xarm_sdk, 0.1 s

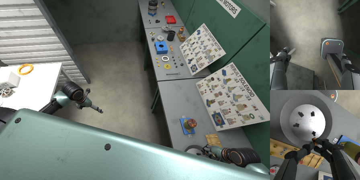R 231 -398 897, 5 8 -100, 65 75 9, 0, tips 0 -9 145, 12 8 147, -12 3 146. L 293 359 980, 0 0 -100, 0 -100 0, 126, tips 0 75 145, 12 -74 147, -12 -74 147. Base. Camera 116 17 1660, 49 12 -86, 25 -97 0
right.set_servo_cartesian([230.6, -398.0, 897.4, 174.8, -0.6, 139.2])
right.set_gripper_position(0)
right.move_thumb(0.0, -8.6, 145.2)
right.move_index(11.5, 8.4, 147.1)
right.move_middle(-11.5, 3.2, 145.5)
left.set_servo_cartesian([292.8, 358.8, 979.6, -179.9, -0.1, 0.1])
left.set_gripper_position(850)
left.move_thumb(0.0, 75.1, 145.4)
left.move_index(11.5, -74.1, 146.5)
left.move_middle(-11.5, -74.1, 146.5)
base.move(0.0, 0.0, 0.0)

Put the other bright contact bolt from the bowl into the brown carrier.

right.set_servo_cartesian([238.0, -392.2, 901.8, 174.7, 0.1, 142.7])
right.move_thumb(0.0, -4.9, 143.8)
right.move_index(11.5, 3.1, 145.2)
right.move_middle(-11.5, 2.6, 145.2)
left.set_servo_cartesian([292.7, 358.7, 979.7, -179.9, -0.1, 0.1])
base.move(-0.1, 0.0, 0.0)
